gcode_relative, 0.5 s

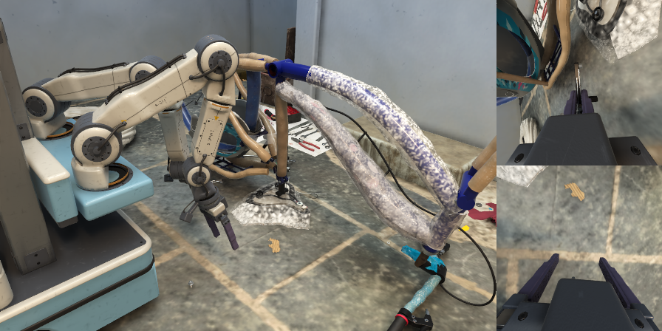R 545 -300 145, 25 -11 -96, -1 -99 11, 80. L 694 11 135, 62 43 -65, -30 -64 -71, 8. Camera -9 -1069 889, 57 68 -47, 76 -65 -1

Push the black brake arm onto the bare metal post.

T2 G91 G1 X39.9 Y-25.7 Z36.1 A36.7 B1.5 C-33.1 S0.0
